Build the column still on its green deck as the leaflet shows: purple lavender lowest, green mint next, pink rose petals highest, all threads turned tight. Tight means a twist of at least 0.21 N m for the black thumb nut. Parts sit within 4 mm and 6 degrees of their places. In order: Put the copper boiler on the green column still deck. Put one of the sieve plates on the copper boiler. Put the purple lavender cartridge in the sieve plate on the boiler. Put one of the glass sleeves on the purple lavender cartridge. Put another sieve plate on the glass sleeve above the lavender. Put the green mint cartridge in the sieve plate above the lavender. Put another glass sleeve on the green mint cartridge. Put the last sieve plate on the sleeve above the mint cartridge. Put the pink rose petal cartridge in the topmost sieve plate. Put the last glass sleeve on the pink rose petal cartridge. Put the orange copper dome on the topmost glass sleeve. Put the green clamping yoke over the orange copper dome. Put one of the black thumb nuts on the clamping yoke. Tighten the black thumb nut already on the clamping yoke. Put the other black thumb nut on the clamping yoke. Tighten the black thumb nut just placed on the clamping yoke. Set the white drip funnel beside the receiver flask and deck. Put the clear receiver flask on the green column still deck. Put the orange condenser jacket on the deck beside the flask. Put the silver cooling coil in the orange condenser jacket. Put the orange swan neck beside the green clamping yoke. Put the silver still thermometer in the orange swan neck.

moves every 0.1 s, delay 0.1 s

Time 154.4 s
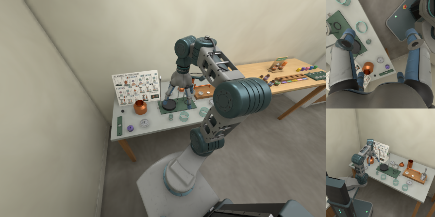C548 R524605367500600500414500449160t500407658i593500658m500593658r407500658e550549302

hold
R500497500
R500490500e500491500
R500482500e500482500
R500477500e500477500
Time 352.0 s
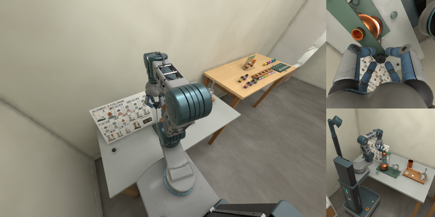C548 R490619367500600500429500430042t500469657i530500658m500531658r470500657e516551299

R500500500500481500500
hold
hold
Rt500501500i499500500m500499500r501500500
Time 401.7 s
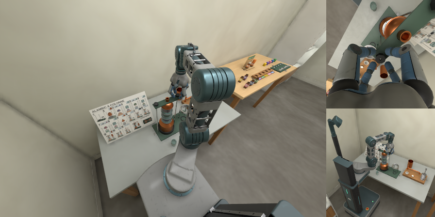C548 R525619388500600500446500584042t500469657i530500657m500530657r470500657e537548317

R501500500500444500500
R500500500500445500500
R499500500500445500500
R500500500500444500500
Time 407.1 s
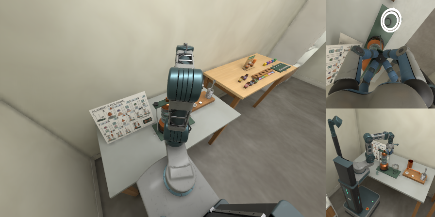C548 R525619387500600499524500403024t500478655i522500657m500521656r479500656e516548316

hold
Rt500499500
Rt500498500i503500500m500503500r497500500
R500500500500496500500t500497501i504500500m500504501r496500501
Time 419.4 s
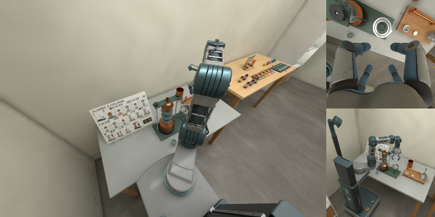C548 R563615390500600500598500520078t500452658i548500658m500548658r452500658e537549322

R548511508501464500500
R546513509501465500500
R543518512501465499500
R539523516501464499500e531512519
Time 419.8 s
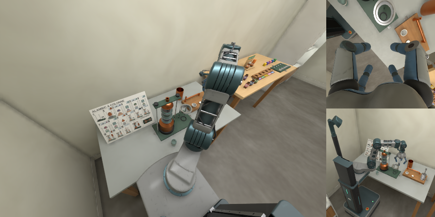C548 R584621394499600500574501567078t500452658i548500658m500548658r452500658e550551329

R531528520500465499500
R524531523500467499500
R512533527501468500500
R503533529501467500500
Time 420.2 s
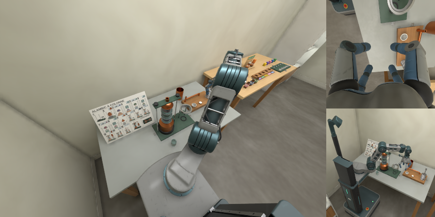C548 R596633403499600499531501595078t500452658i548500658m500548658r452500658e562557338

R495532531501467499500
R487531533501467499500
R480528534501466500500
R478527535501466500500
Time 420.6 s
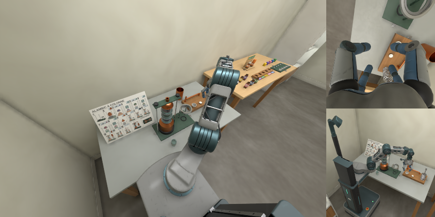C548 R594647416499600499482501598078t500452658i548500658m500548658r452500658e565566350

R475528534501465499500
R475530531501464499500
R477535527501464500500
R480539523501465500500
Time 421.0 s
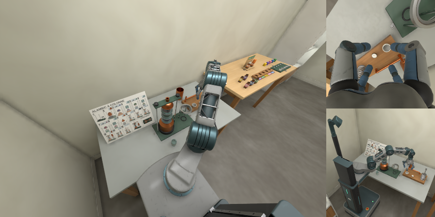C548 R584659430500600499435500576078t500452658i548500658m500548658r452500658e562577362

R485541517501466500500
R490540511501469500500
R495533505501476500500
R498524502501483500500
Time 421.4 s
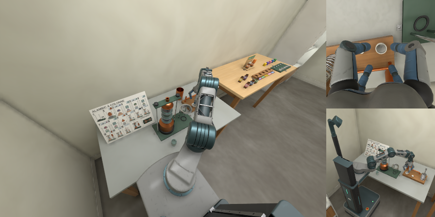C548 R578677436499600499407500537078t500452658i548500658m500548658r452500658e560588370

R499512501501491499500
hold
R500500500500500500500
hold
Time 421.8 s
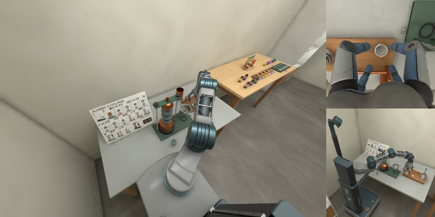C548 R578681436500600500403500525078t500452658i548500658m500548658r452500658e560592371

R500500500500500500500
hold
R500502499t500506500i495500500m500495500r505500500
R500513498
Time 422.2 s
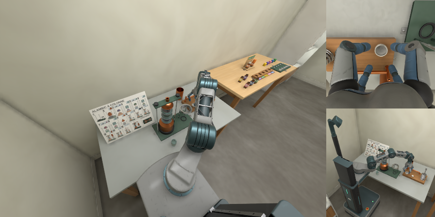C548 R578681436500600500403500525077t500452658i548500658m500548658r452500658e560592371

R499524497t500502500i499500500m500499500r501500500e503511500
R499528499t500506498i490500498m500490498r510500498
R500524499t500501500i498500500m500498500r502500500
R499514500
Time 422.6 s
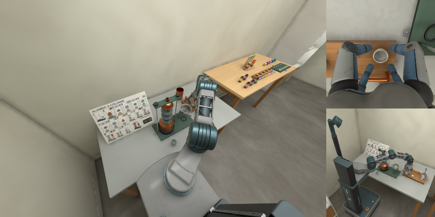C548 R578691436500600500403500525064t500459657i541500657m500541657r459500657e561596372

R499505500
hold
hold
hold
Rt500507500i494500500m500494500r506500500
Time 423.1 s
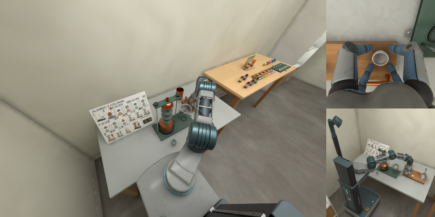C548 R578694436500600500403500525066t500457658i542500658m500542658r458500658e561598372

Rt500513500i487500500m500488500r512500500
Rt500513500m500488500r512500500
Rt500504499i495500499m500495499r505500499
Rt500513494i480500492m500480492r520500492
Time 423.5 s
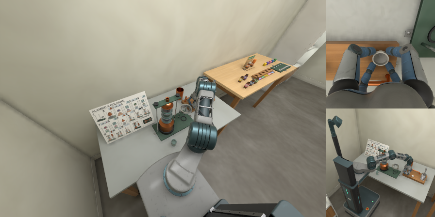C548 R578693436500600500403500525043t500470658i531500658m500532658r468500658e561598372

Rt500521490i470500485m500470485r530500485
R500497500t500524489i466500481m500465481r534500481
R500485500t500525487i463500478m500463478r537500478
R500472498t500524488
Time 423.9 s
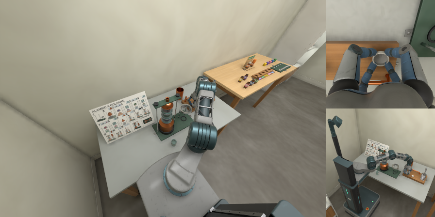C548 R578692436500600500403500525038t500472656i528500656m500529656r471500656e561598372

R498461489i464500479m500463479r536500479
R495456479
R494457469
R492460463
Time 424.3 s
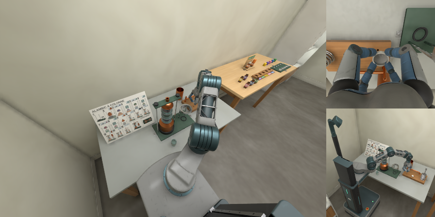C548 R576676430500600501403500525038t500472656i528500656m500529656r471500656e561585366

R490463459
R489467456
R488472453e499468455
R488477451
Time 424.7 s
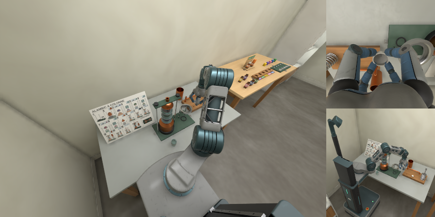C548 R572661412500600501403500525038t500472656i528500656m500529656r471500656e559566350

R487484449t500523489i465500479m500464479r535500480
R484492448
R483501447
R484509447
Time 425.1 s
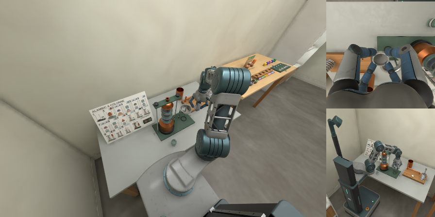C548 R566655390500600501403500525038t500472656i528500656m500529656r471500656e558555330

R484515451
R485518456
R489518467
R493516478
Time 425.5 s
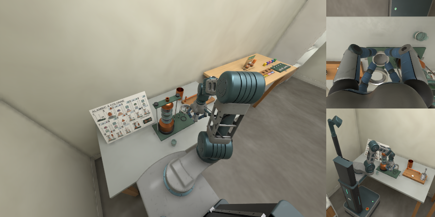C548 R560662370500600501403500525038t500472656i528500656m500529656r471500656e557550316

R496510489
hold
hold
hold
B500500501
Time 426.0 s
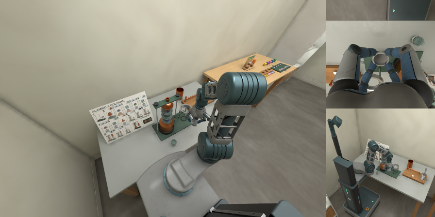C548 R558665366500600500403500525038t500472656i528500656m500529656r471500656e556550314

B497500506
B492500517
B486500530
B481499542
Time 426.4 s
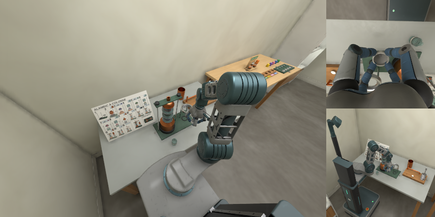C548 R558665366500600500403500525038t500472656i528500656m500529656r471500656e557550314

B477499552
R499500500 B473498559
B470498565
B467498569
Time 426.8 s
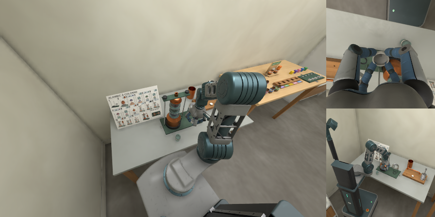C548 R558665366500600500403500525038t500472656i528500656m500529656r471500656e557550315

B466498572
B465498575
B466498574
B467498570
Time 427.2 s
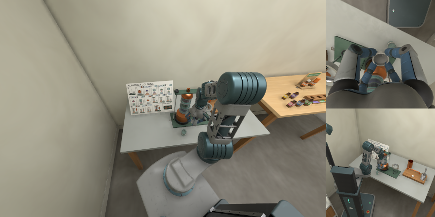C548 R558665366500600500403500525038t500472656i528500656m500529656r471500656e557550315

B469498565
B473498558
B477499549
B482499538
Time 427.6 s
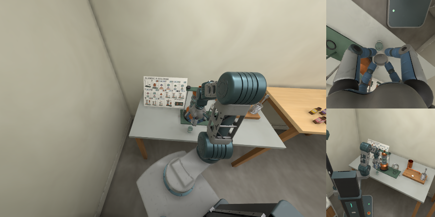C548 R558665366500600500403500525038t500472656i528500656m500529656r471500656e556550315

B487499528
B492499516
R501500500 B496499504
B496500492
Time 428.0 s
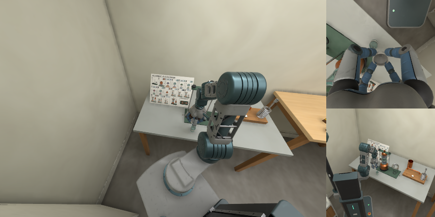C548 R558665366500600500403500525038t500472656i528500656m500529656r471500656e556550315

B492500480
B486500467
R501499499 B481500456
B476501446
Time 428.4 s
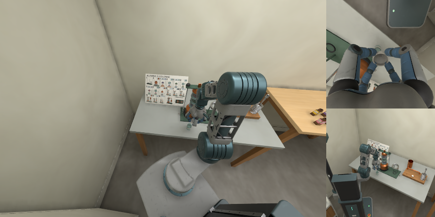C548 R558665366500600500403500525038t500472656i528500656m500529656r471500656e555550315

B472501437
R501500499 B469502431
B467502426
B466502424
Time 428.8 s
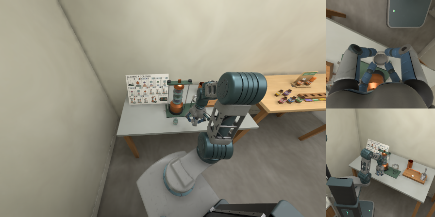C548 R559665366500600500403500525038t500472656i528500656m500529656r471500656e554550316

B466503423
B466503423
B467502428
B470502435
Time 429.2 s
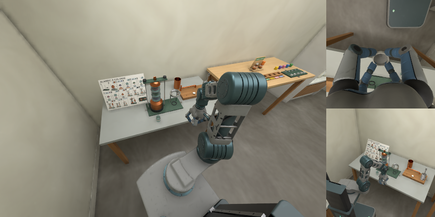C548 R558665366500600500403500525038t500472656i528500656m500529656r471500656e556550314

Rt500522490i465501479r535501480 B473502441
B477502450
B481501461
B486501473
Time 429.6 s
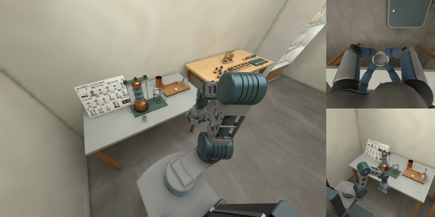C548 R558665366500600500403500525038t500472656i528500656m500529656r471500656e555550316

R499500501 B492501484
R498500501
hold
hold
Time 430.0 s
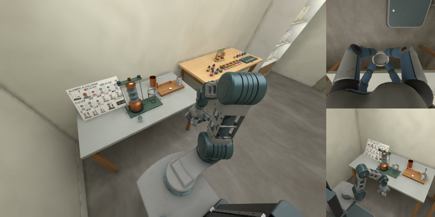C548 R558665366500600500403500525038t500472656i528500656m500529656r471500656e556550314

hold
R490498503 B500500500
R478496506
R465496509
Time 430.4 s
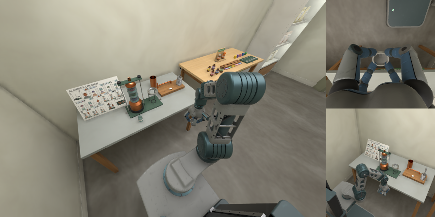C548 R555665367500600500403500525038t500472656i528500656m500529656r471500656e555550314

R457498512
R451499514
R449500514
R449501514
